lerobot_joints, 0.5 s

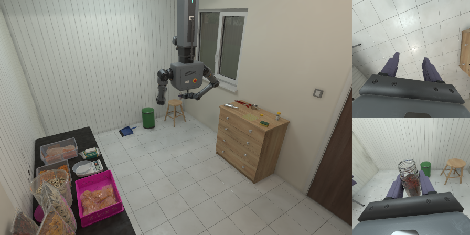R joints 24 52 -89 103 50 -14 -134, 476 -183 1033, 91 33 -23, 34 -94 0, 43. L joints 13 2 -30 92 32 -105 153, 465 102 1002, 0 0 -100, -42 -91 0, 62. Torso joints 641. Base. Camera -1859 1052 2075, 79 -40 -46, -45 -89 0
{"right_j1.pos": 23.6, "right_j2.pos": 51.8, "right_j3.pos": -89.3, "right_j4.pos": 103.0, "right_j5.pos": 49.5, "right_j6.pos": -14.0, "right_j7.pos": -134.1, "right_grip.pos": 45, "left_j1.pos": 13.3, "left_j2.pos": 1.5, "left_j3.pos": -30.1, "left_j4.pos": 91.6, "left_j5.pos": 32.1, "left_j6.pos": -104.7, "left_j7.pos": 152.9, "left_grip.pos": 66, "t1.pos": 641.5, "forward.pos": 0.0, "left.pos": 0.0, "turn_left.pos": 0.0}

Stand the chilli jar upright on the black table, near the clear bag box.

{"right_j1.pos": 23.7, "right_j2.pos": 51.7, "right_j3.pos": -89.3, "right_j4.pos": 102.9, "right_j5.pos": 49.4, "right_j6.pos": -14.0, "right_j7.pos": -134.1, "right_grip.pos": 35, "left_j1.pos": 13.6, "left_j2.pos": 1.6, "left_j3.pos": -30.1, "left_j4.pos": 91.5, "left_j5.pos": 32.0, "left_j6.pos": -104.8, "left_j7.pos": 152.9, "left_grip.pos": 66, "t1.pos": 641.5, "forward.pos": 8.0, "left.pos": 7.7, "turn_left.pos": 1.9}
